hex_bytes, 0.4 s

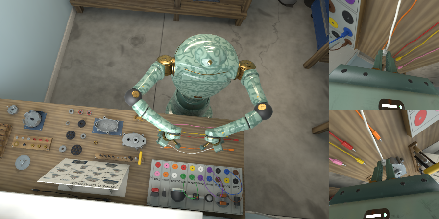R -27 1384 293, -40 92 -2, -42 -20 -89, 11. L 345 1385 256, 39 92 -12, -19 20 96, 11. Base. Camera 1477, 0 94 34, 100 -1 0

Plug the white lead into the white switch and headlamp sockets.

92D96D6C07FEA75A69FFF8CE6F06D37F9A6757FFFF800800800
